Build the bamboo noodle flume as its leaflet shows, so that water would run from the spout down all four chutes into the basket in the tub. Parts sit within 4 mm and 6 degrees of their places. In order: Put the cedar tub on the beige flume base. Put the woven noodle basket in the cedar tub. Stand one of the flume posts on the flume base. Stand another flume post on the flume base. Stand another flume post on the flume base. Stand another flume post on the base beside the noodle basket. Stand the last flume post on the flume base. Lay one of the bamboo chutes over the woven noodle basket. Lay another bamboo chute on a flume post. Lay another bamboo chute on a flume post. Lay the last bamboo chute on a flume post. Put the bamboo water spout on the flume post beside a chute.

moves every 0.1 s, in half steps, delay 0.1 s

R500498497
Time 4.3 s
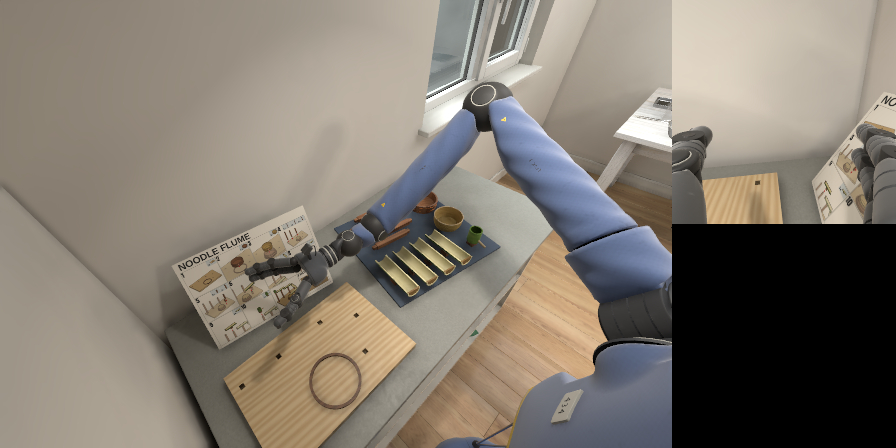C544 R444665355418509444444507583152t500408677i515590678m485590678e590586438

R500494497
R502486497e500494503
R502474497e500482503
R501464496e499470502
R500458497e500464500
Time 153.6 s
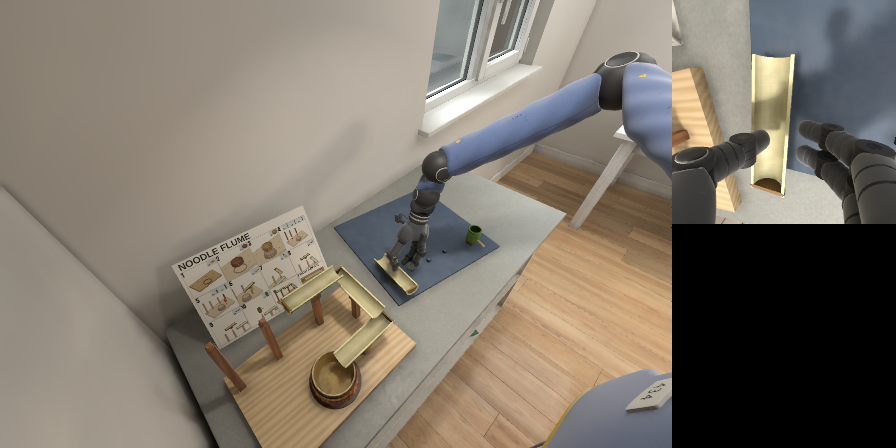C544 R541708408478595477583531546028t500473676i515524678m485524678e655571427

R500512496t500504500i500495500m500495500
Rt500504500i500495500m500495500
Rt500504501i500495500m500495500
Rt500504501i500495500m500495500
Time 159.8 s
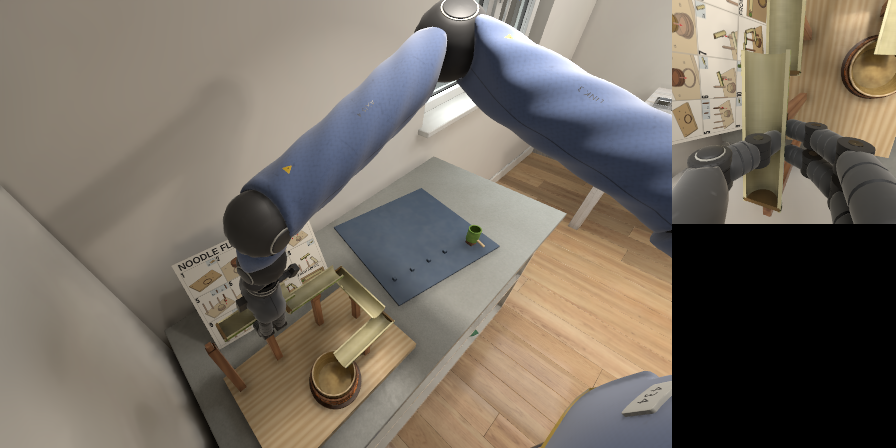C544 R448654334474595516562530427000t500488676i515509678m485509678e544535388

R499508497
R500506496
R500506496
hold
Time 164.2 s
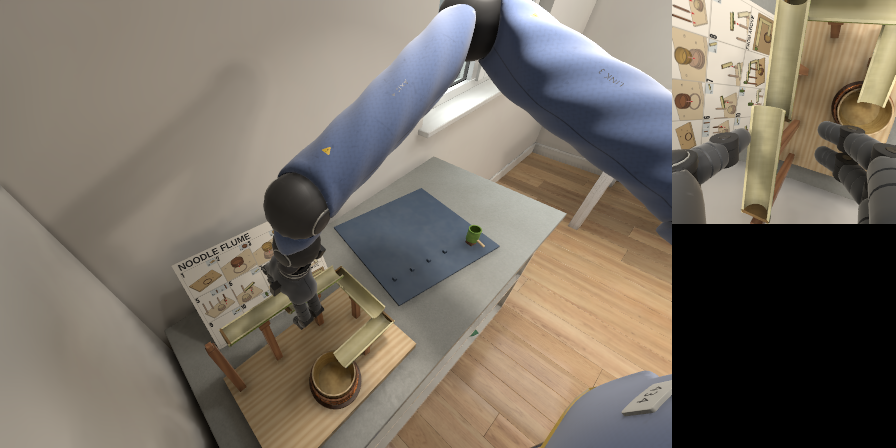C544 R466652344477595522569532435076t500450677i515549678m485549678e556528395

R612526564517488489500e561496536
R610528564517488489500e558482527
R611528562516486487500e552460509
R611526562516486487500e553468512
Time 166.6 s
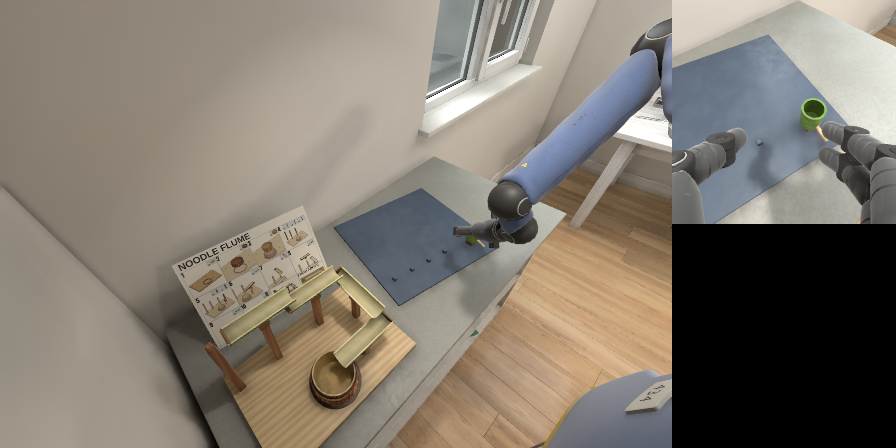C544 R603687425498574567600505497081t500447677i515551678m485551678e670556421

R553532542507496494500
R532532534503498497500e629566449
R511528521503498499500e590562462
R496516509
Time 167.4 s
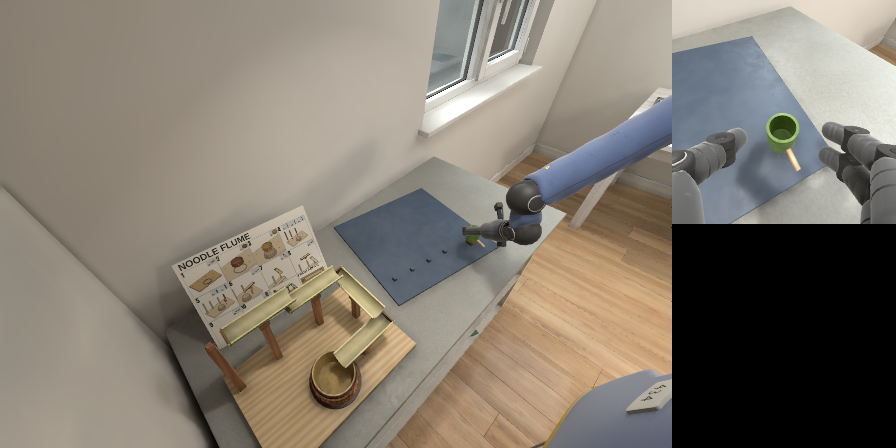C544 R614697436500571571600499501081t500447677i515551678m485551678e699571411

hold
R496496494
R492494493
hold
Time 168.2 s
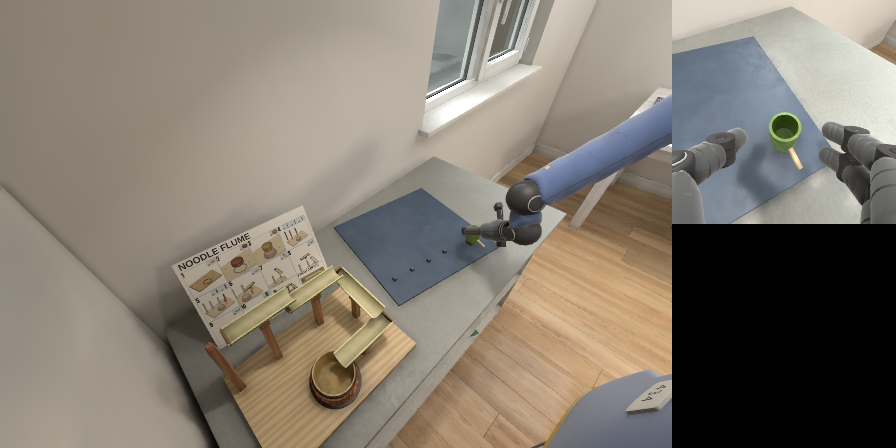C544 R613696435499571571600500501081t500447677i515551678m485551678e699571412

R500530517t500505500i500495500m500495500e545544477
R499532519t500505500i500495500m500495500e547542473
R498528516t500505500i500495500m500495500e542536473
R497524514t500505500i500495500m500495500e537530476
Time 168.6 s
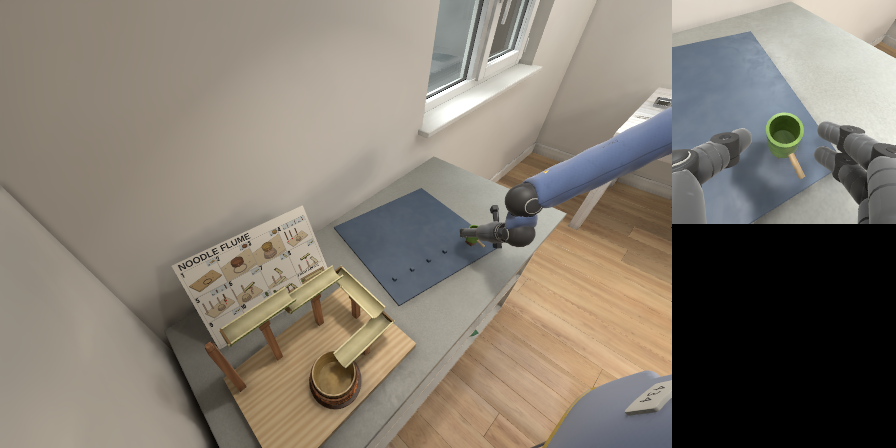C544 R613703440500571571600499500070t500453677i515546678m485546678e704579409

R496520509t500505500i500495500m500495500e534526479
R497514507t500505500i500495500m500495500e529518481
Rt500505500i500495500m500495500e523510485
R498498499t500505500i500495500m500495500
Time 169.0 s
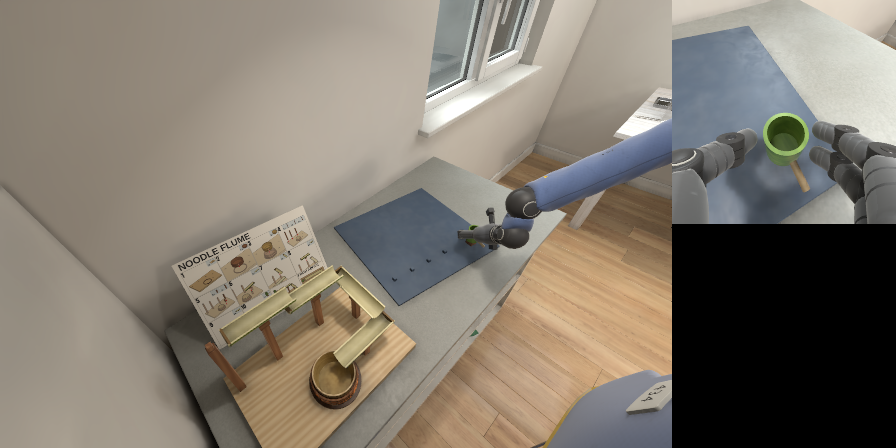C544 R613708443500571571600499501057t500460677i515540678m485540678e707584407

Rt500505500i500494500m500495500
Rt500505500i500494500m500495500
Rt500505500i500494500m500495500
Rt500505500i500494500m500495500
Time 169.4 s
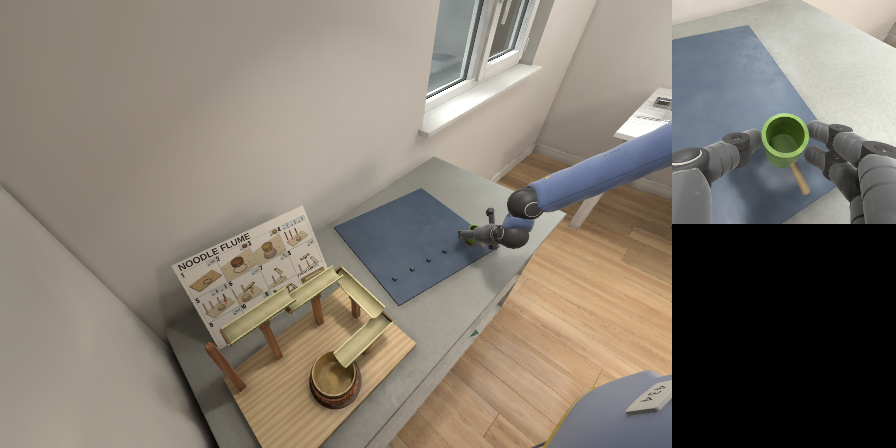C544 R613709443500571571600500501045t500466677i515533678m485534678e709584406

Rt500501500i500499500m500495500
Rt500503499i500497499m500498499
Rt500510497i500493498m500495498
Rt500516495i500489497m500491497
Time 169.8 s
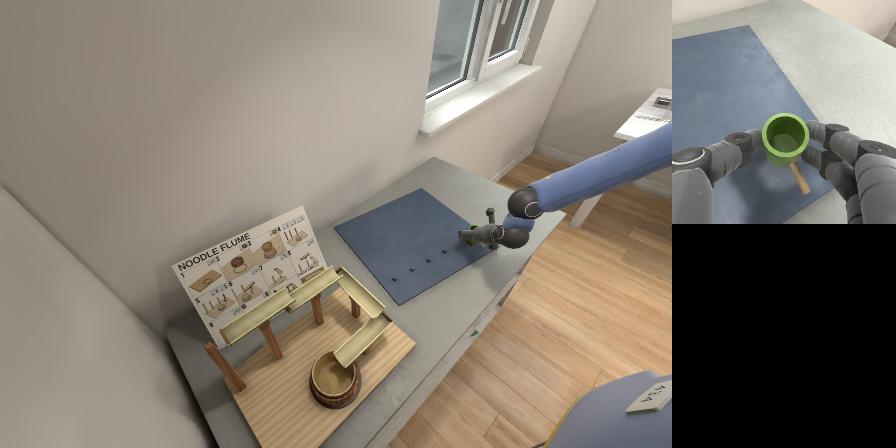C544 R613709443499571571600500501041t500467677i515530678m485530678e709584406

Rt500517495i500487497m500488497
R498494495i500487496
R498484495
R497474497e515504489
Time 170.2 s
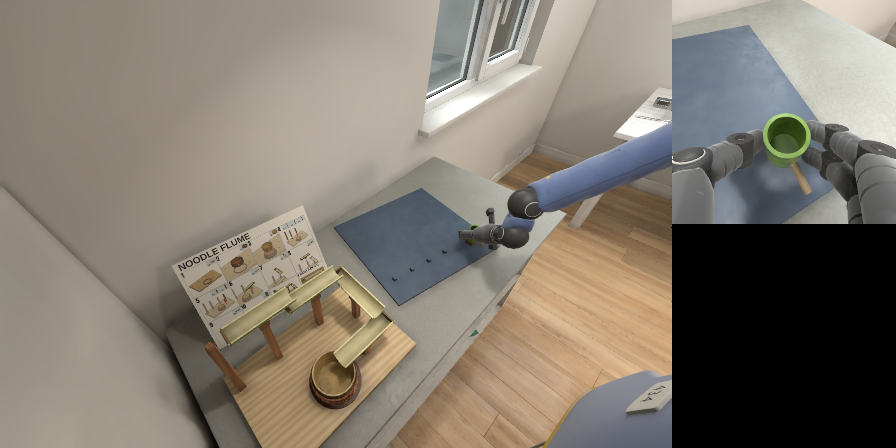C544 R613709443499571571600500501038t500470676i515530678m485530678e709584406

R497466497e521510484
R500466496e521510484
R500468496e515502489
R499474497e507496492
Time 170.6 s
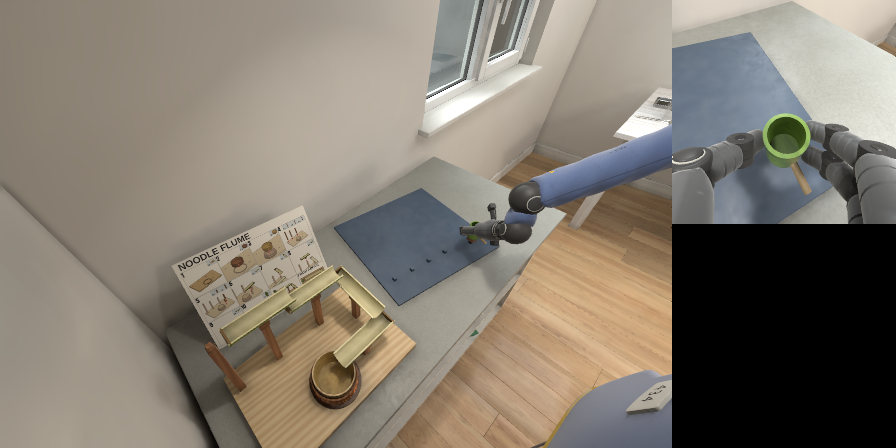C544 R613703443499571571600500501038t500469676i515530678m485530678e712586404

R497482497e504498495
hold
hold
R499496497
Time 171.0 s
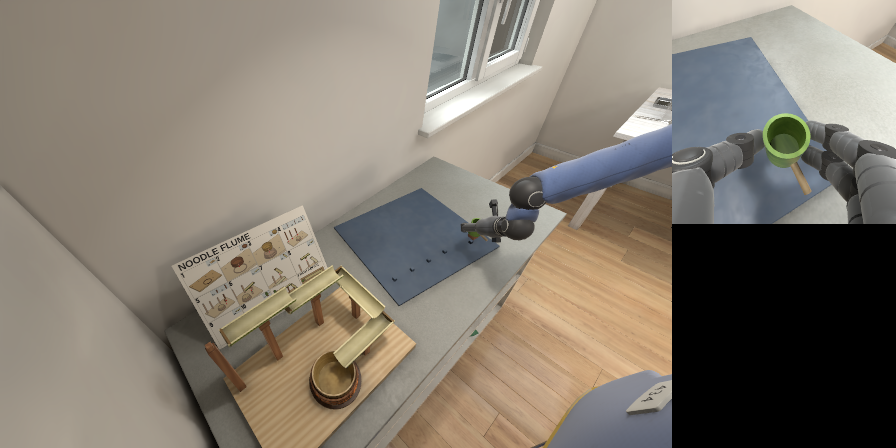C544 R613700443499571571600500501038t500469676i515530678m485530678e712585404

hold
R497492497
R492478493
R482464485499498497500
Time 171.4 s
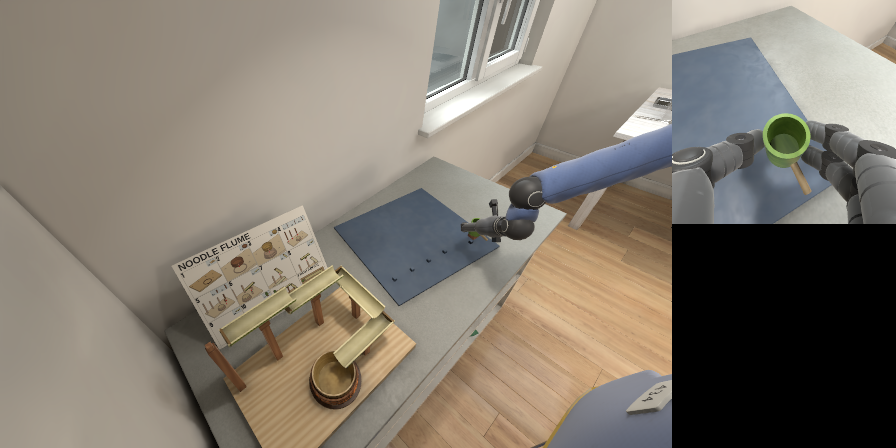C544 R613699443499571571600500501038t500469676i515530678m485530678e712585404

R458454469495492496500
R434452453490484494500
R413448443488480493500e425474544
R401444434488478491500e406468550
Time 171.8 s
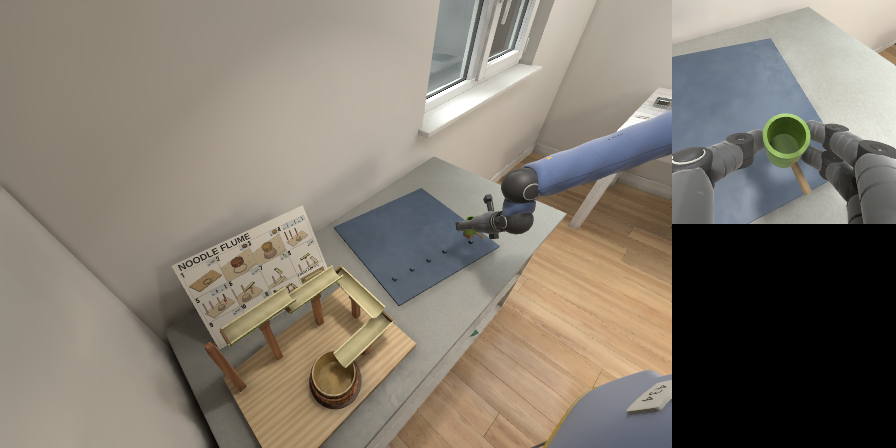C544 R603691436495574567599498510038t500469676i515530678m485530678e705583408

R395442428488474491500e398464549
R394446425488474491500e401462541
R396448426488474493500e405468534
R391444426488472493500e403456529
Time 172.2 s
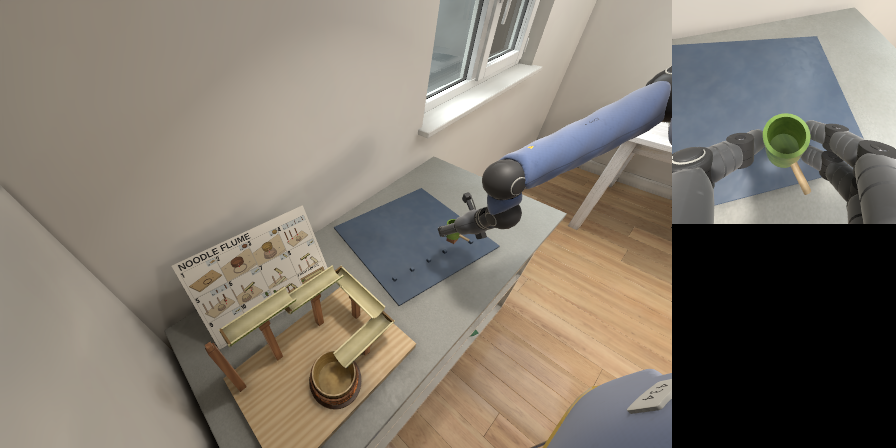C544 R581679422487580559596494529038t500469676i515530678m485530678e683575419

R392450424490470494500e408458523
R390444424489470496500e416458517
R391450422488470498500e418466512
R390452424490470498500e417470509
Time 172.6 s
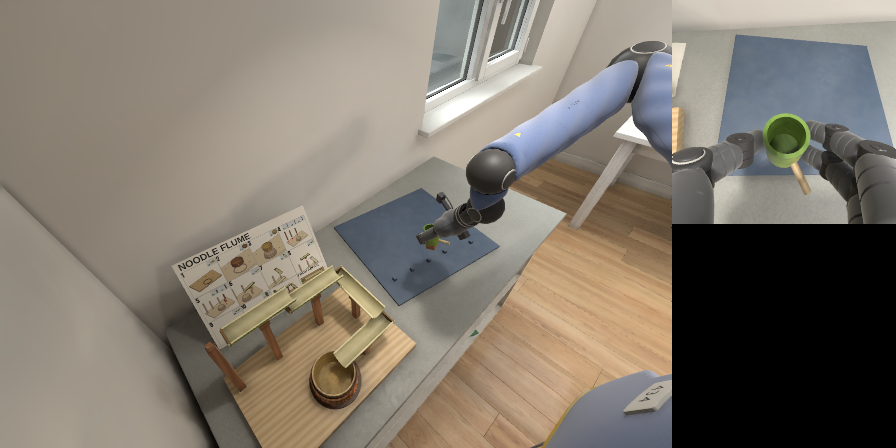C544 R559669407479584549587494549038t500469676i515530678m485530678e660566425

R390454424492470499500e422470507
R390456424491468501500e427474500
R390454424493468502500
R390454424493468502500
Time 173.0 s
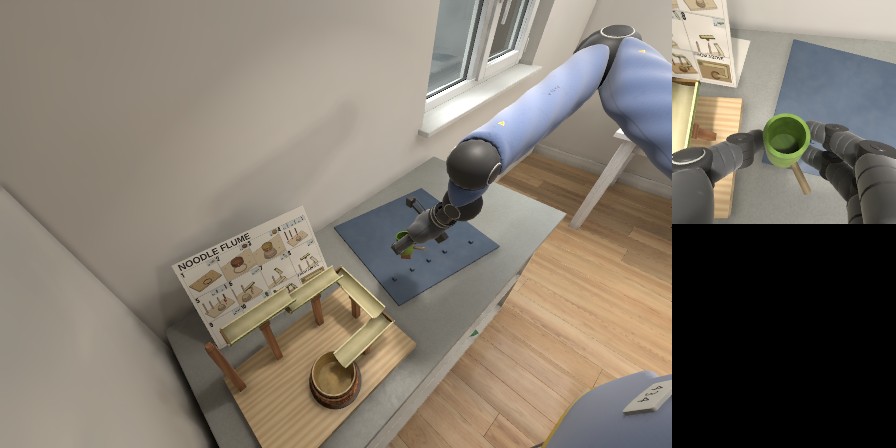C544 R535660392470587539574496567038t500469676i515530678m485530678e639557427

R391458422492468503500
R390460424494470504500e432480493
R392460424496470505500e430454486
R392460424498468506500e437454485
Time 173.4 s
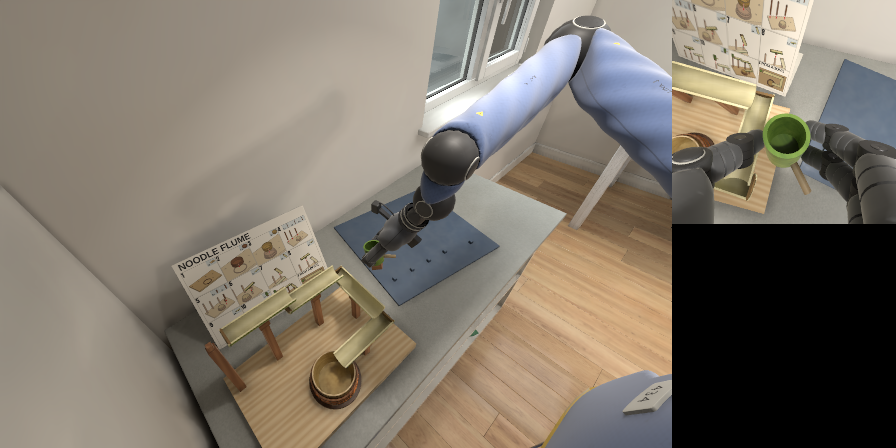C544 R512652376461588528558500581038t500469676i515530678m485530678e621552425

R394460425497468507500e443482487
R392462424496470509500e442502489
R392464424496470509500e442510490
R390464424498468510500e439512487
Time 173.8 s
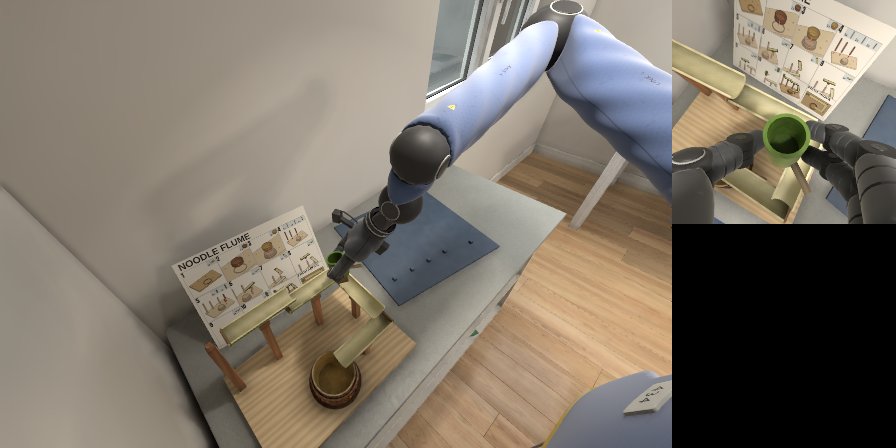C544 R489644361453586517539503592038t500469676i515530678m485530678e604544421

R388464423500468511500e439514487
R388468423500470511500e437522486
R388468423499470513500e439522485
R388470423501470513500e436522482
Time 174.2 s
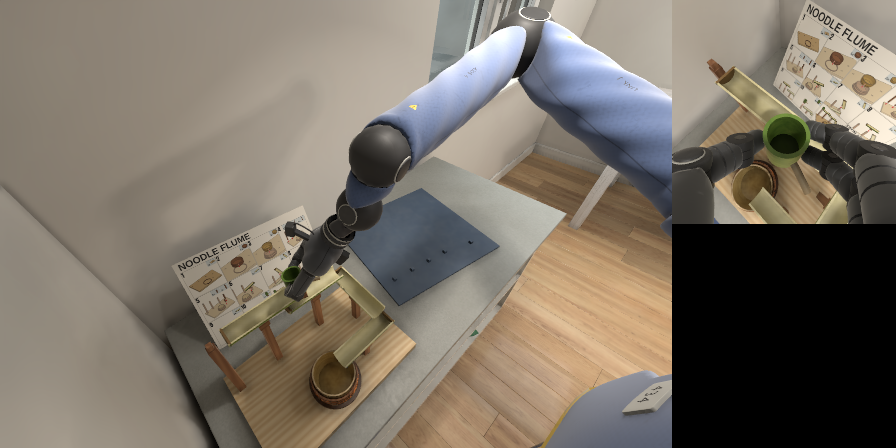C544 R465638345445583506517504598038t500469676i515530678m485530678e587545417

R387472425502472516500e435524479
R388476423502472516500e436528478
R389478425502472516500
R395482428504474517500
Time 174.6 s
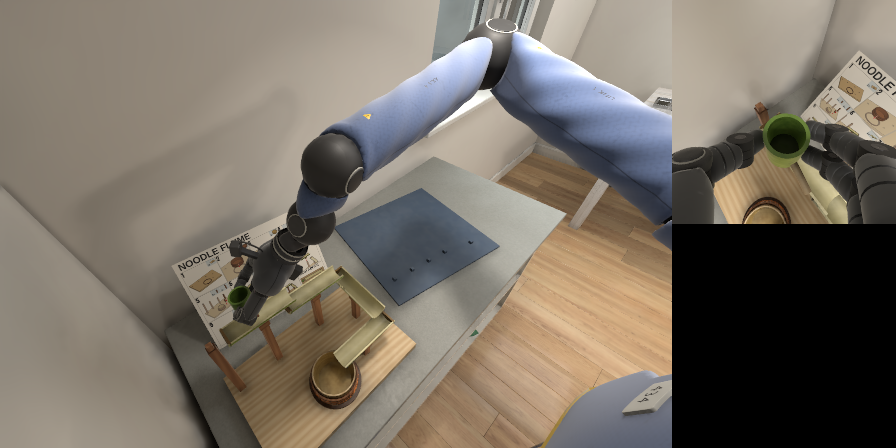C544 R441632329438578495496503600038t500469676i515530678m485530678e571548411

R407494436504478517500
R424508447503482514500
R455522468501488509500
R483532487
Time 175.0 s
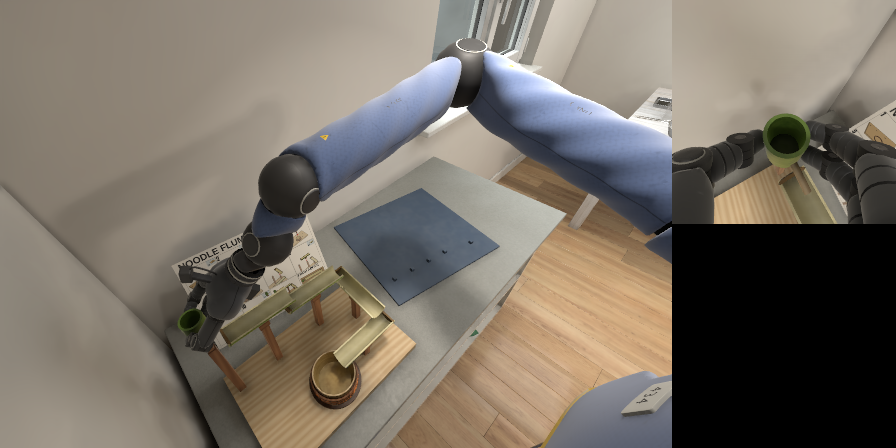C544 R422633317432572487480499598038t500469676i515530678m485530678e556555404

R499524497
hold
R501500498501500503500
hold
